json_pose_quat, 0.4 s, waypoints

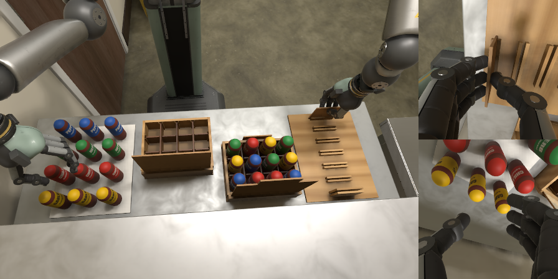R 649 -273 213, 22 18 -96, -59 81 1, 48, tips 0 -33 145, 23 32 146, 0 32 146, -23 32 146. L 458 510 82, -17 0 -99, 99 -2 -17, 1, tips 0 11 146, 23 -7 148, 0 -8 147, -23 -7 147. Base. Camera 832 68 769, -39 4 -92, 8 100 1
{"right": {"position": [0.649, -0.273, 0.213], "rotation": [0.135, -0.307, 0.941, 0.049], "gripper": 0.048, "thumb": [0.000, -0.033, 0.145], "index": [0.023, 0.032, 0.146], "middle": [0.000, 0.032, 0.146], "ring": [-0.023, 0.032, 0.146]}, "left": {"position": [0.458, 0.510, 0.082], "rotation": [0.060, -0.712, -0.697, 0.059], "gripper": 0.001, "thumb": [0.000, 0.011, 0.146], "index": [0.023, -0.007, 0.148], "middle": [0.000, -0.008, 0.147], "ring": [-0.023, -0.007, 0.147]}, "base": [0.000, 0.000, 0.000]}

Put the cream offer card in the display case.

{"right": {"position": [0.649, -0.272, 0.213], "index": [0.023, 0.032, 0.147], "middle": [0.000, 0.032, 0.147], "ring": [-0.023, 0.032, 0.147]}, "left": {"position": [0.458, 0.510, 0.087], "gripper": 0.000, "thumb": [0.000, -0.017, 0.129], "index": [0.023, 0.005, 0.141], "middle": [0.000, 0.008, 0.140], "ring": [-0.023, 0.007, 0.140]}}
